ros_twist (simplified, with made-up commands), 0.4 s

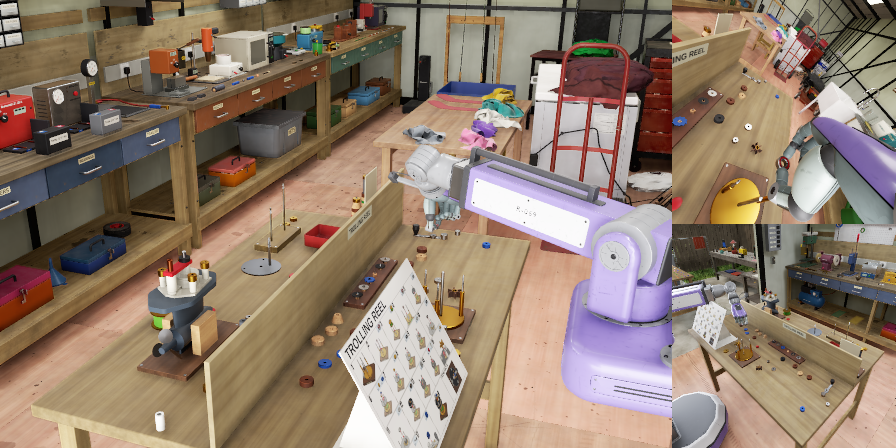R 488 -319 247, 0 0 -100, -24 -97 0, 0, tips 18 33 104, 19 62 104, 6 34 78, -8 30 71, -17 31 63. Base. Camera 134 1332 907, 33 -87 -36, -94 -35 0

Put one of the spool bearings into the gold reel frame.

twist: {linear: {x: -0.041, y: 0.037, z: -0.131}, angular: {x: 0.00, y: 0.00, z: -0.67}}
gripper: {position: 0.000}
thumb: {thumb_x: 0.000, thumb_y: 0.000, thumb_z: 0.000}
index: {index_x: 0.000, index_y: 0.000, index_z: 0.000}
middle: {middle_x: 0.000, middle_y: 0.000, middle_z: 0.000}
ring: {ring_x: 0.000, ring_y: 0.000, ring_z: 0.000}
little: {little_x: 0.000, little_y: 0.000, little_z: 0.000}
cmd_vel: {linear: {x: 0.000, y: 0.000}, angular: {z: 0.000}}
